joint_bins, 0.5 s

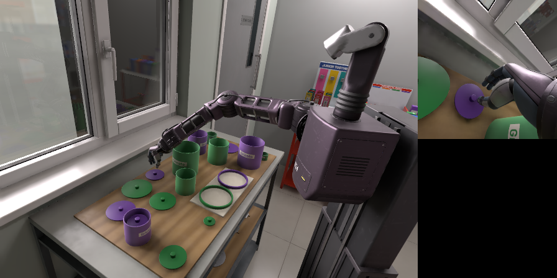R joints 86 43 -121 72 48 -55 101, 611 -346 73, 5 -5 -100, 71 -70 8, 23, tips 13 22 104, 20 57 106, 5 57 105, -8 34 55, -18 33 50. Torso joints 739. Base. Camera 399 581 667, -2 -90 -43, -100 -2 9

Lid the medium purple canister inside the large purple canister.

114 121 130 114 122 136 134 72 128 128 128 128 128 128 128 128 128 128 128 128 128 128 128 128 128 128 128
